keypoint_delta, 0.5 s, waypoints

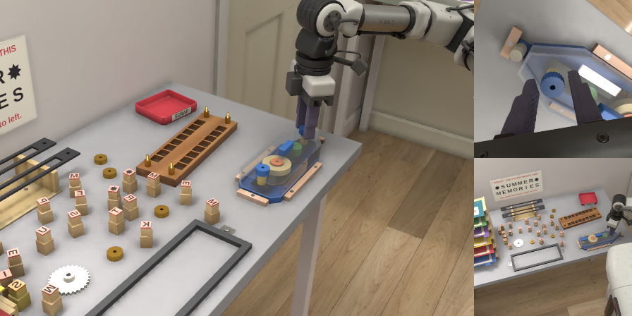R 160 546 992, -1 100 0, 25 0 -97, 33. Camera 602, 3 53 85, 100 -5 0

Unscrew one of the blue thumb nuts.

R500499500547501490454501510
